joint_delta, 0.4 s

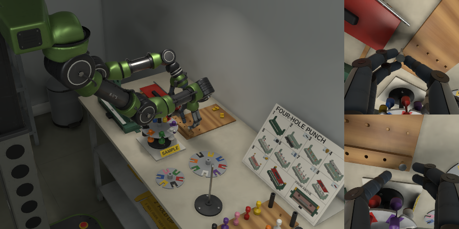R joints -8 37 52 40 -94 84, 659 -64 876, 0 0 -100, 26 -97 0, 36, tips 0 -26 145, 12 27 146, -12 26 146. L joints -7 34 61 33 -72 123, 701 92 896, 0 0 -100, 50 -87 0, 5, tips 0 11 145, 12 -15 147, -12 -7 145. Torso joints 675. Base. Camera -256 -1315 2038, 45 68 -58, 84 -53 2

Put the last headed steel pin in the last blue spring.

R500509449499532473486t500508500i500494500m500493500 L500500501500500500495t500496498i500508497m500500500 B500500500
